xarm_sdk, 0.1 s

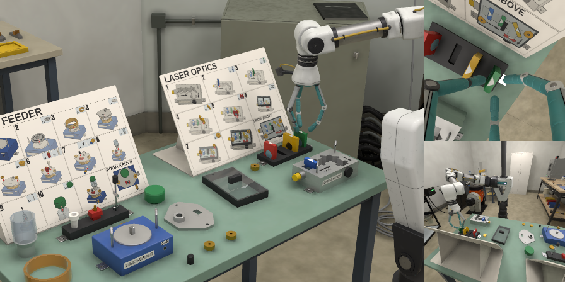R 616 -204 73, 0 0 -100, 6 -100 0, 34, tips 0 -23 199, 20 12 200, -20 12 199. Base. Camera -775 1225 946, 72 -56 -42, -61 -79 1
arm.set_servo_cartesian([615.5, -204.2, 72.8, 179.9, 0.0, 3.6])
arm.set_gripper_position(163)
arm.move_thumb(0.0, -23.1, 199.2)
arm.move_index(20.4, 11.8, 199.7)
arm.move_middle(-19.6, 11.8, 199.3)
base.move(0.0, 0.0, 0.0)

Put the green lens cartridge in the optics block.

arm.set_servo_cartesian([615.8, -203.8, 54.2, 179.9, -0.1, 3.7])
arm.set_gripper_position(164)
arm.move_thumb(0.0, -22.7, 199.9)
arm.move_index(20.3, 11.6, 199.8)
arm.move_middle(-19.4, 11.8, 198.8)
base.move(-0.1, 0.0, 0.0)
